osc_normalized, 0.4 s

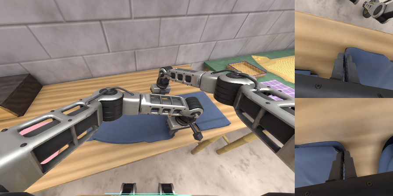R 550 -61 838, -5 18 -98, 26 -95 -18, 5. L 326 -127 838, -5 18 -98, -26 95 19, 5. Base. Head 0 48. Camera 119 0 1335, 67 0 -74, 0 -100 0

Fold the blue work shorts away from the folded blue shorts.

[-0.054, 0.219, 0.258, -0.085, -0.021, 0.000, 0.88, -0.057, 0.221, 0.260, -0.090, -0.026, -0.001, 0.87, 0.000, 0.000, 0.000, 0.000, 0.000]
